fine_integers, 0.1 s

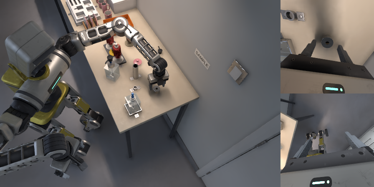R 365 -289 297, 0 0 -100, 0 -100 0, 110. L 542 292 55, 1 0 -100, 79 61 0, 71. Base. Camera 657 -370 1120, -16 47 -87, 94 33 1
36539,-28901,29718,-31402,-2,7,11000,54231,29199,5504,13777,28148,6,7098,0,0,0

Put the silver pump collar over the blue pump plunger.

36539,-28900,29717,-31401,-1,8,11000,54231,29199,3604,13782,28146,5,5898,-14,-5,1
